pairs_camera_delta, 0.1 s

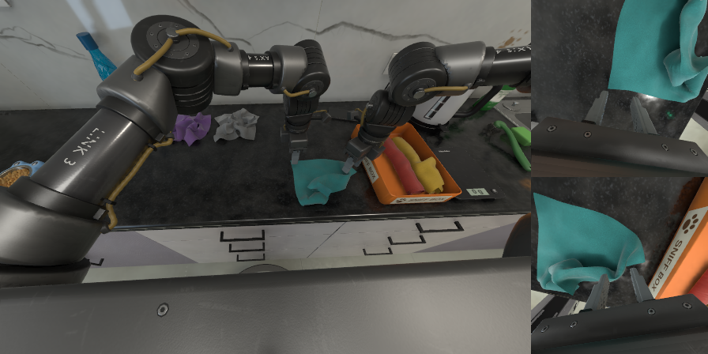R 276 -36 568, 0 56 83, 84 -45 31, 38. L 96 -74 601, 6 56 83, 3 83 -56, 40. Base. Head -3 56. Camera 521, 0 -56 -83

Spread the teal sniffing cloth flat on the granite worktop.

R: position x=+18 y=-9 z=+15 rotation rx=+0.5 ry=+2.5 rz=+3.7 | L: position x=+6 y=+2 z=+1 rotation rx=+0.0 ry=-1.0 rz=-0.5 | base forward=+0 left=+0 turn_left=+0.0
